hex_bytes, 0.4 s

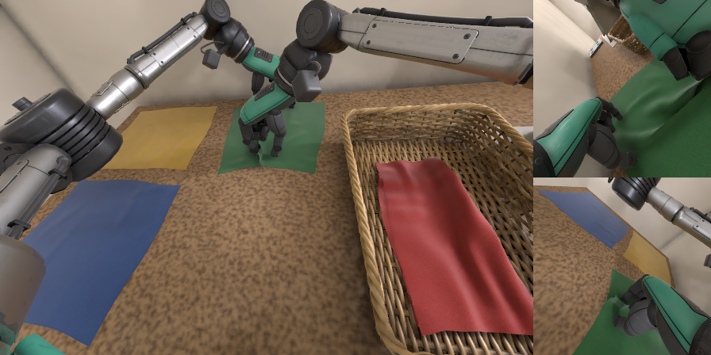R -40 281 329, 0 100 0, -98 0 18, 7, tips 15 31 125, 15 64 126, 7 43 74, -10 40 66, -21 39 59. L -14 282 507, 3 99 14, -98 0 18, 42, tips 14 -7 124, 15 -84 125, 6 -43 74, -10 -40 66, -21 -39 59. Base. Head 22 28. Camera 1096, -10 73 67, 99 14 0

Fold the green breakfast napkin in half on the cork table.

800800800800800800FFF80284580280D7B27FF80080080080080080080080080080080080080080080097C80983D7FF8018117FF800800800800800800800800800800800800800800
